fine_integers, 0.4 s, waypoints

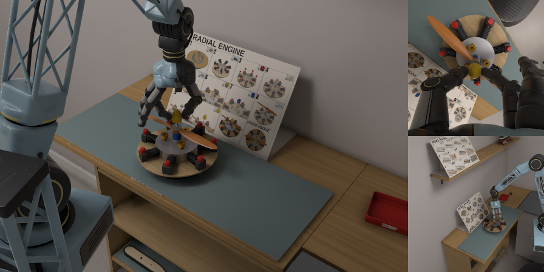R 552 -130 1085, 0 0 -100, -41 91 0, 24, tips 0 -28 175, 30 96 176, 0 20 178, -30 95 176. Base. Camera -526 -553 1844, 77 24 -59, 31 -95 1
55184,-13045,108509,6572,-30716,-16,2433,0,-2783,17546,3034,9609,17601,0,1980,17761,-3034,9537,17627,0,0,0

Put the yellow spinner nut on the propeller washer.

55130,-13016,108339,6505,-30734,48,1015,0,-2122,17357,3034,9654,17583,0,881,17367,-3034,9528,17633,-16,-4,-1
